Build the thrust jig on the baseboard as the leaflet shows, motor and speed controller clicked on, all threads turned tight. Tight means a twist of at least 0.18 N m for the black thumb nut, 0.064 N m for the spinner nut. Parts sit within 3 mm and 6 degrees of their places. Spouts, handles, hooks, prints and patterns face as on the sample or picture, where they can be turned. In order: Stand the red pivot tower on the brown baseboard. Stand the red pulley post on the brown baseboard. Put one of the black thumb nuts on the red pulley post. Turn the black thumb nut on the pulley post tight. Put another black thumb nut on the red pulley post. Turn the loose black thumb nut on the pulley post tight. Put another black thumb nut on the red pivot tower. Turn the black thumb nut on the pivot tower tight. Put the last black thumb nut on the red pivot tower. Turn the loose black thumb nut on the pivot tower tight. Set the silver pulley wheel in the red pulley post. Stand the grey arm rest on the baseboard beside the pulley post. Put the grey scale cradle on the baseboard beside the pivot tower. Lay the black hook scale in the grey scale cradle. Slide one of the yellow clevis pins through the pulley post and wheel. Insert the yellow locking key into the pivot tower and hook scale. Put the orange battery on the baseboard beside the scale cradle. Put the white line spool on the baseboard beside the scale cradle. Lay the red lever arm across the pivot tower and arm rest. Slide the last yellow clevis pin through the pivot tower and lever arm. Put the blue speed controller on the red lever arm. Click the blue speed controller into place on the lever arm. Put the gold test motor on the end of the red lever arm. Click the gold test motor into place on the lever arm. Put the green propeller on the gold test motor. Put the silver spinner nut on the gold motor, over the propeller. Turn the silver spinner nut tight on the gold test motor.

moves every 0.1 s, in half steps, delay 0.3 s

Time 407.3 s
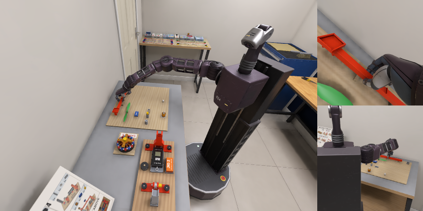C542 R436680464500600500400500508012t513527604i520551605m506551605r492534550l482533545e519611481

R535462419
R539468410
R542472405e495472481
R541478407e491476471
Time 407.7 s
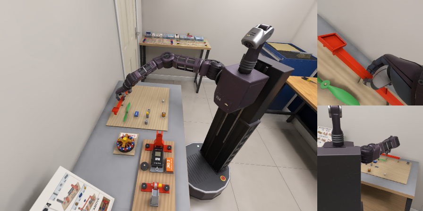C542 R440673455500600500400500508012t513526604i519551605m505550606r492534548l482534544e520605482

R537480410e489480466
R529484427
R522488447
R514492472
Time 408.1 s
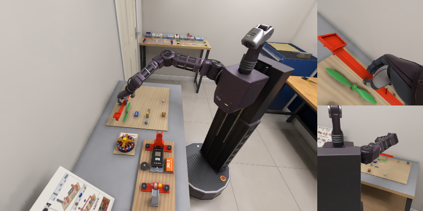C542 R447668437500600500400500508012t513526604i519551605m505550606r492534548l482534544e519600479

R507494488
hold
hold
hold
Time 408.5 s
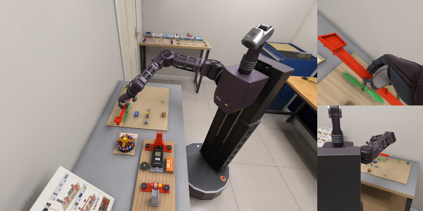C542 R451666428500600500400500508012t513526604i519551605m505550606r492534548l482534544e517598474

B499503498
B497511493
B493524486
B490536479
B487547473
B485555469
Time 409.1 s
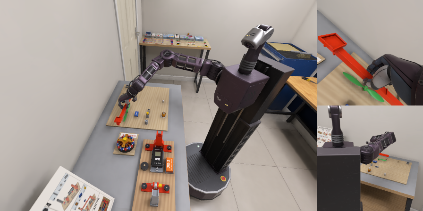C542 R451666428501600500400501509012t513526604i519551605m505550606r492534548l482534544e519598473

B483562465
B483564463
B483563463
B484560465
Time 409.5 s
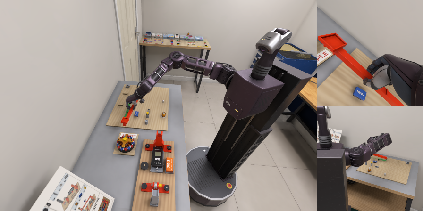C542 R465666426500600500401500516012t513526604i519551605m505550606r492534548l482534544e535598466

B485555468
B487546473
B490536479
B494524486
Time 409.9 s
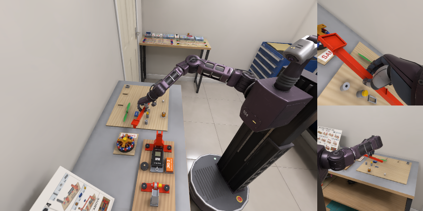C542 R484666422500600500404500527012t513526604i519551605m505550606r492534548l482534544e558598455

B497512493
hold
hold
hold
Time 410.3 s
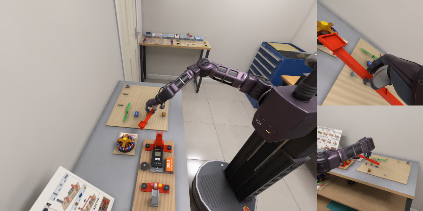C542 R495665418500600500406500533012t513526604i519551605m505550606r492534548l482534544e571598446

hold
hold
R506482476
R507468453
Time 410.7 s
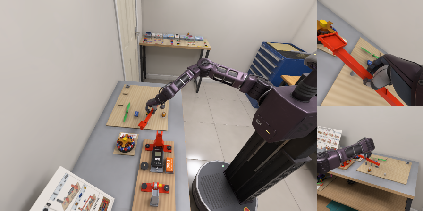C542 R495666419500600499406501533012t513526604i519551605m505550606r492534548l482534544e571598446

R510452425501496504500
R512446410501494506500t499512497r500501499l500501499
R512442402502494508500e485466458
R512442400502492508500e483464451
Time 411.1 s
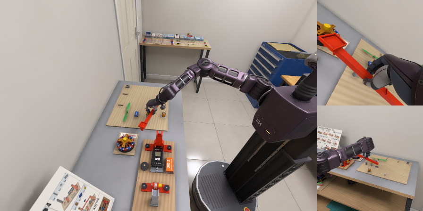C542 R496663414500600500406500533012t513526604i519551605m505550606r492534548l482534544e570597445

R512446398502490510500e485466448
R513450398503490512500
R513454396503488514500
R514462393503488514500
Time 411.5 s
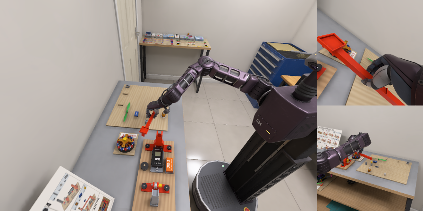C542 R497653396496600501404495529012t512526605i519551605m505550606r492535547l482535543e568591437

R514468391503486514500e487484431
R515474389503486514500e490484426
R517482388501488514500e491492422
R519490388501490514500e492502419
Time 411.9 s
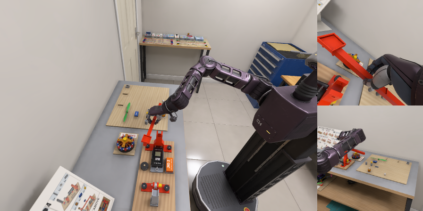C542 R499644376487599503403487521012t512526605i519551605m505550606r492535547l482535543e565587426

R519496388501490514500t501513496i500496499m499492496r499501500e495506415
R520498390501490512500e499508414
R522502391500490510500e503512413
R522506400500492508500
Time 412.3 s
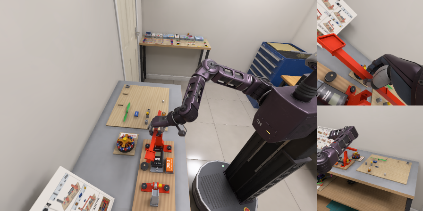C542 R502640354478597503403478513012t512526605i519551605m505550606r492535547l482535543e563585410

R516514426
R510522458501498504500
R504516484500500502500
R503508497
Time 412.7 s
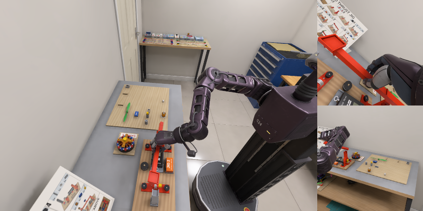C542 R505641333471596502405471507012t513526605i520551605m505550605r491536547l482535543e563587393

hold
hold
hold
hold
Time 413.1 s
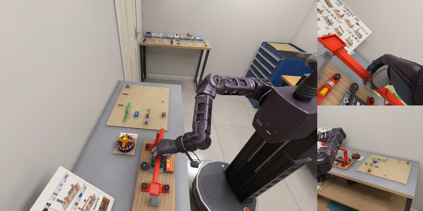C542 R506644328470595502405470506012t513526605i520551605m505550605r491536547l482535543e563590388

hold
R500498502
hold
hold
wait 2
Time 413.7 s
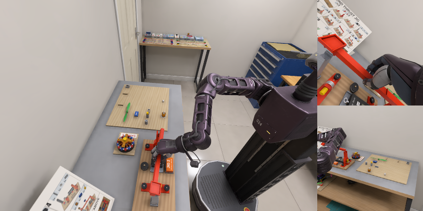C542 R506644328470595502405470506012t513526605i520551605m505550605r491536547l482535543e563590388

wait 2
R502500500500492498500
R500502500498486499500
R500504502
R502506500
R504506499
R505506497
